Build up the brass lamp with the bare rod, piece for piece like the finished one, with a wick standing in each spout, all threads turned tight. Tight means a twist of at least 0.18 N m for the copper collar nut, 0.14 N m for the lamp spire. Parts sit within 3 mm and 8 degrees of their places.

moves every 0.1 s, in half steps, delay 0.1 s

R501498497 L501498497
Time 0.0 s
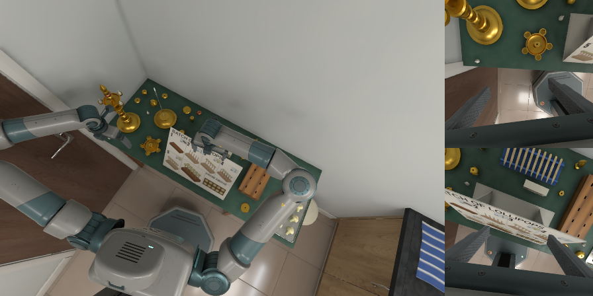C570 R504735324500600500596500471128e575659277 L389752342500600500596500471128e321661296

R501492497
R501480497
R496466500
R488452507
R480458513
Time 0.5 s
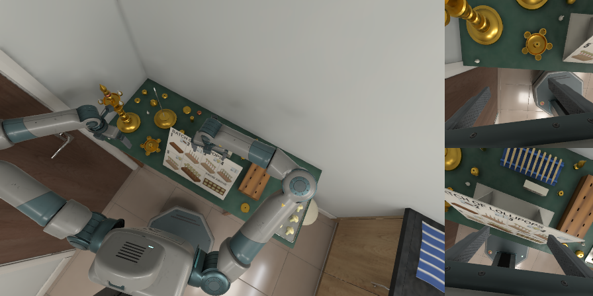C570 R504733324500600500596500471128e574659276 L389752342500600500596500471128e321661296

R475478517
R480498513
hold
hold
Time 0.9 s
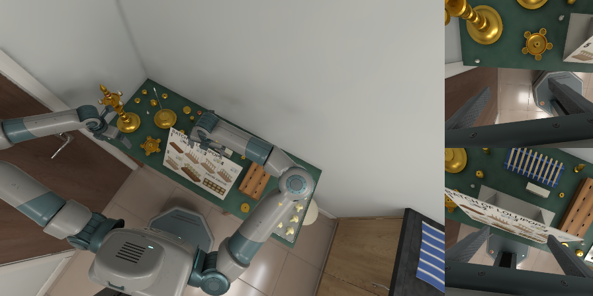C570 R501728327500600500596500471128e571657278 L389752342500600500596500471128e321661296

hold
R501498497
hold
hold
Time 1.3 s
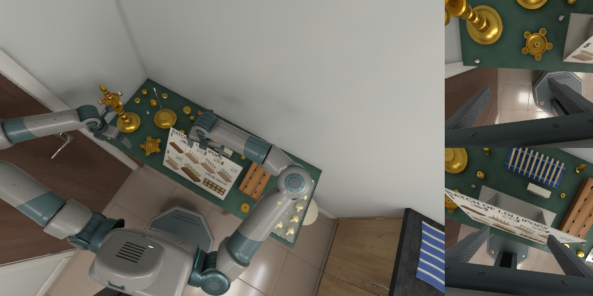C570 R500729327500600500596500471128e570657279 L389752342500600500596500471128e321661296

hold
hold
R504498495
hold
hold
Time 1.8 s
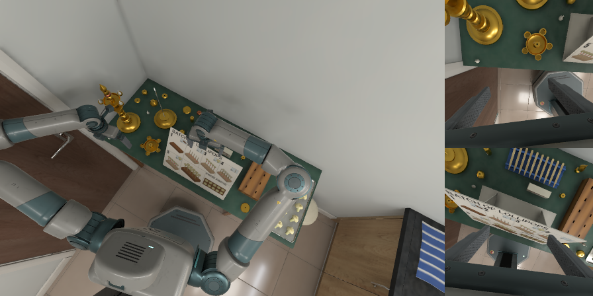C570 R500729328500600500596500471128e570657279 L389752342500600500596500471128e321661296

hold
hold
R501492497e497492499 L501492497
R501480497e497480499 L501480497e505482504
R501462497e497464499 L502462496e505464504
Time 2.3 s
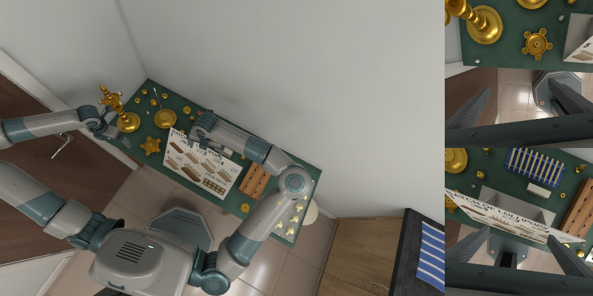C570 R500729327500600500596500471128e570657279 L389751342500600500596500471128e320661296

R501446494e498452501 L502444496e504450502
R502434496e498444501 L502432496e504440502
R502432496e498442501 L501430497e504438502
R501434497e498442501 L501434497e504438502
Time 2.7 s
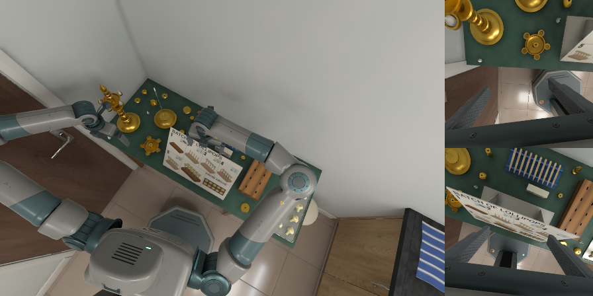C570 R500721327500600500596500471128e570650278 L389743342500600500596500471128e321655296

R501440497e498446504 L501440497e505442504
R501444497e498448504 L501444497e503444505
R501444497e499448503 L501444497e503444505
R502446496e500448504 L502446496e504444507
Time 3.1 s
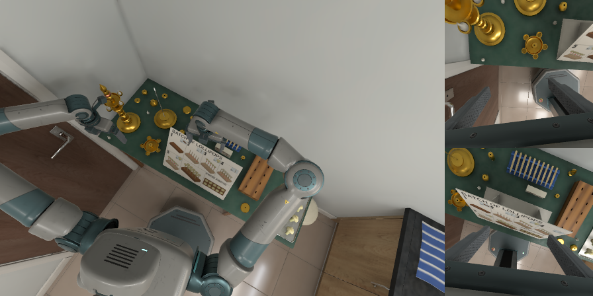C570 R500711327500600500596500471128e570641278 L389734342500600500596500471128e321646296

R502456496e500452504 L502456496e504448510
L502472496
hold
hold
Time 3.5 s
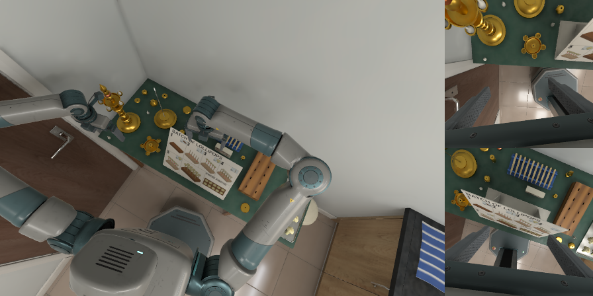C570 R500705327500600500596500471128e570633278 L389728342500600500596500471128e321638296

hold
R501496497
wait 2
B500500499
B500499493
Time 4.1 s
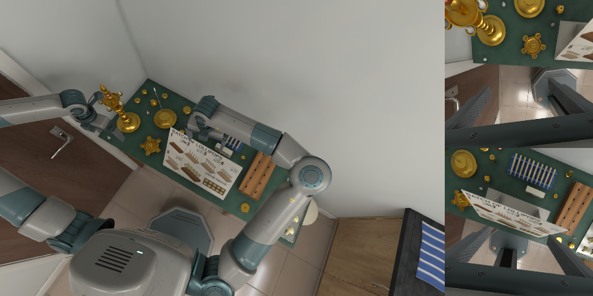C570 R500705327500600500596500471128e570632278 L389728342500600500596500471128e321637296

B501497483
B502495470
B502493458
B502492448
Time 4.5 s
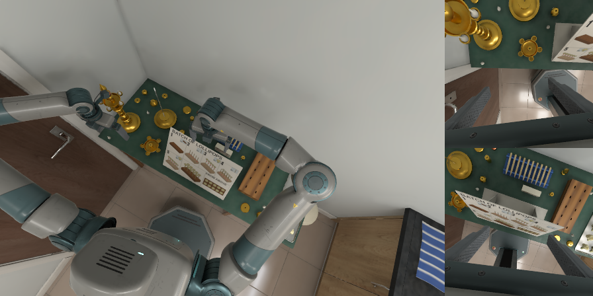C570 R506705325500600500594500466128e574632273 L396728345500600500594500467128e326637302

B502490439
B503489431
B503488425
B503488421
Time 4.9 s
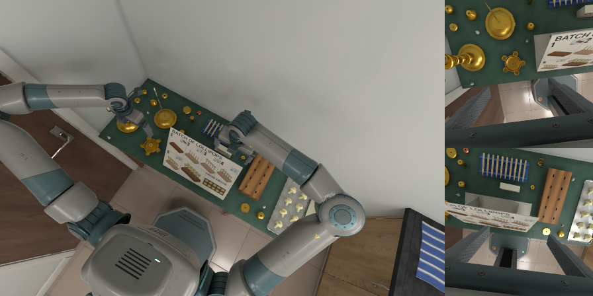C570 R531705313500600500587500451128e588632250 L425728352500600500587500451128e349637322

B503487419
B503487419
B503487421
B503488425
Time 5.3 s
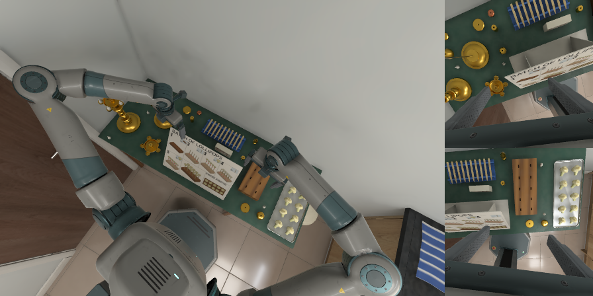C570 R559705291500600500573500432128e600632216 L465728353500600500573500432128e384637342

B503489430
B502490437
B502492446
B502493457
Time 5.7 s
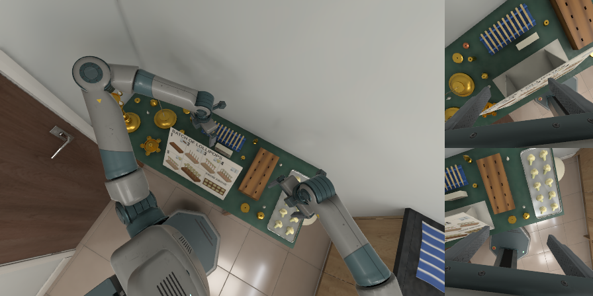C570 R579705266500600500558500418128e604632185 L500728346500600500558500418128e418637352

B502495468
B501497480
hold
hold
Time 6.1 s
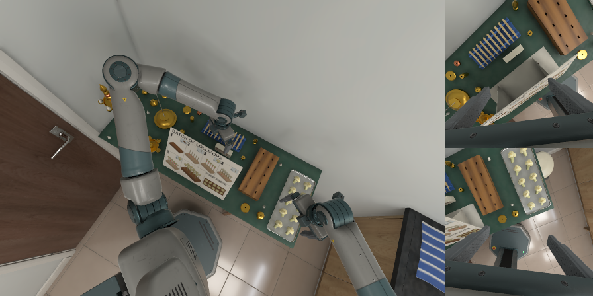C570 R587705253500600500549500413128e604632170 L516727340499600500549500413128e435637354

hold
hold
hold
hold
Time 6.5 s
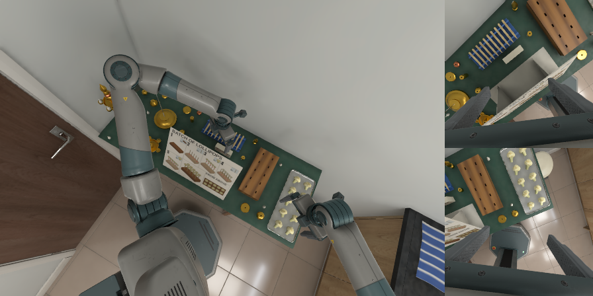C570 R586705253500600500549500413128e603632170 L516728341500600500549500413128e435637354

hold
hold
hold
R498510497502500499460 L496486500500496500460
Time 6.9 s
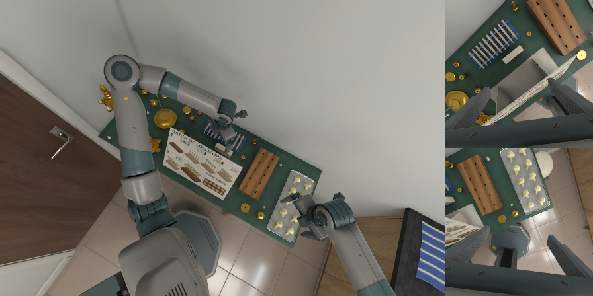C570 R587705253500600500549500413128e603632170 L516727340500600500549500413128e435637354

R496528498502502496460 L490474504502490499460
R494562499505504492460 L482450509502478499460
R492594502508506486500 L473432517502468499460
R490622504510508482500e515534524 L462426533501460497460
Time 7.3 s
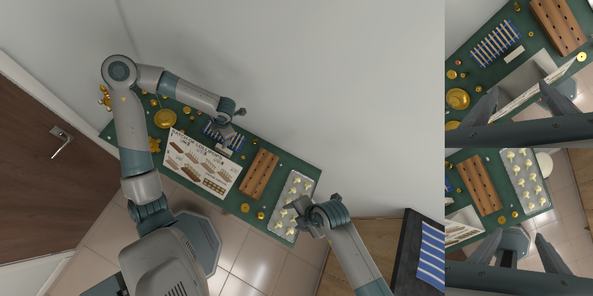C570 R587709253501600501548500412068e604634170 L515725341500600500553500415088e433637354

R490640506512508478500e514538534 L452432551502456496467
R490646506513510475500e511542545 L443448568503452498500
R488650507513510475500e511550559 L441464579503450498500
R489650505514510473500 L442478585503448501500
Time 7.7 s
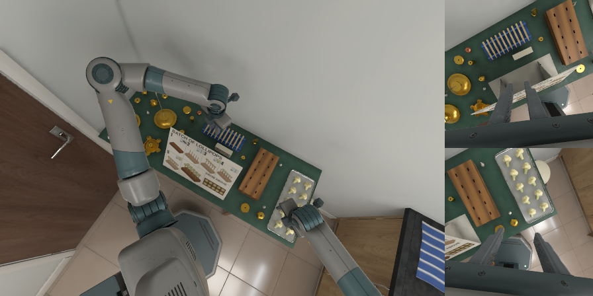C570 R585729255513599506544500410068e606639174 L508714348502600501571499429026e422639352

R489650505514510473500 L443488587503448501500
R489650505514510473500 L443494587504448500500
R489648505514510473500 L443498587504448500500e460550504
R489648505512510474500 L444500584504448500500e465550505
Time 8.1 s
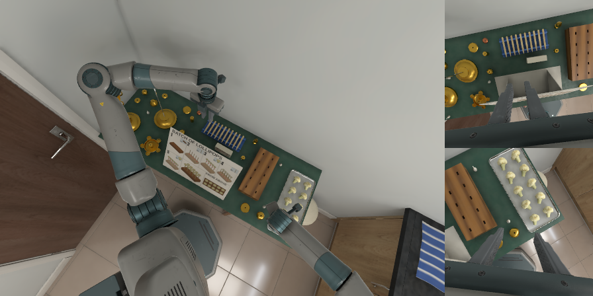C570 R584753256527596511539499408068e608649186 L500712362502600503587499451026e413646352

R487646506512510474500 L443504582506446501500
R489644505510510475500 L443506580506446501500
R490636504510508478500e480628583 L442506578506448501500
R494612501507506484500e481606561 L440506574506448501500
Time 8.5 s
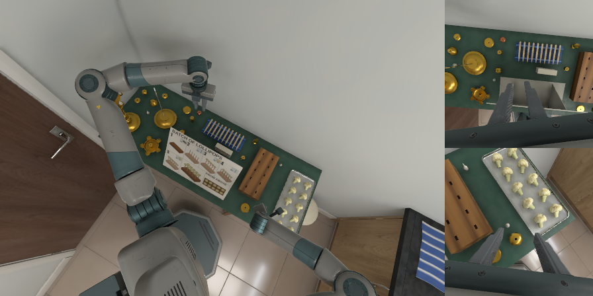C570 R583776257541590514533500406068e607668200 L491712375502600505598499478026e407654352

R496580500e487576536 L436504572506448501500
R497546499 L435506566506448501500
L432504561506448501500e478508490
L428504558506448501500e474480481
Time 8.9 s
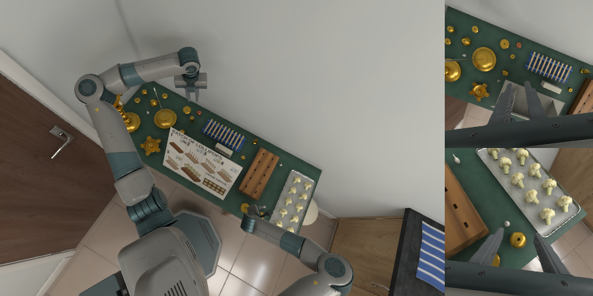C570 R582791258547587515531500405068e605682208 L482713387500600507600499506026e403661352

L423504554506448501500e474466476
R500500496 L420506549506448501500
L420506545504448502500
L417504541505448504500
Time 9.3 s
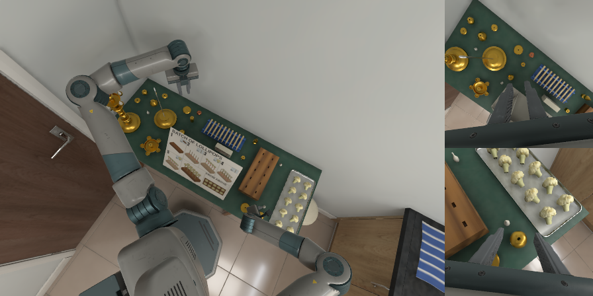C570 R582792257547587516531500405068e605683208 L471715396498600509594499533026e399657349

L417504537505448504500
L415504534505448504500
L418504527504450502500
L439502519504464502500
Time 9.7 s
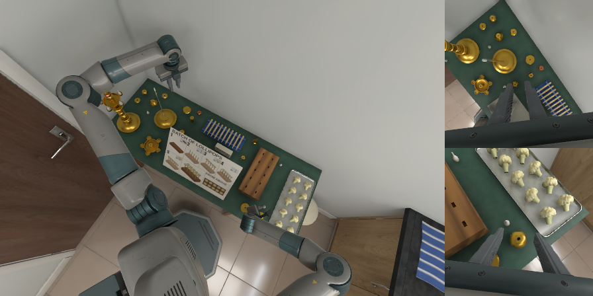C570 R582793257547587515531500405068e605683208 L458716403493599509581500558026e395653345

L465500508
L484498501501492502500
hold
hold
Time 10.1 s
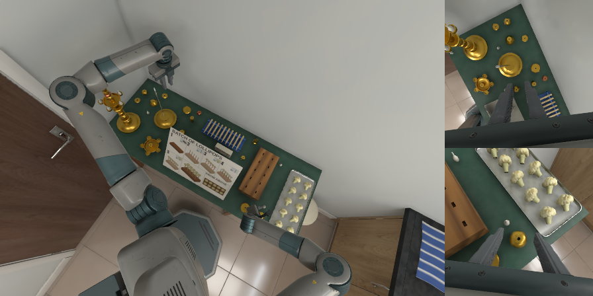C570 R582792257547587515531500405068e605683208 L451716405491599509571500570026e393651342

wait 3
L499496494
hold
L499494494
hold
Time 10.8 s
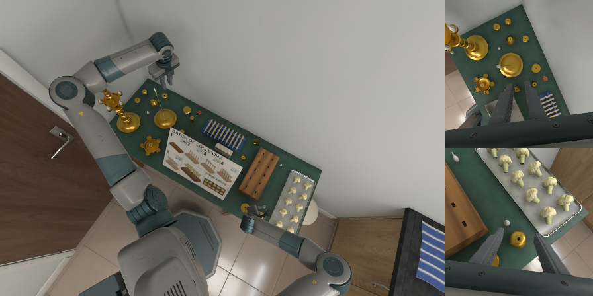C570 R582793257547587515531500405068e605683208 L451716405491599509571500570026e393651342

hold
hold
L473500502500484500500
L447502509503468501500
L422506515504454502500
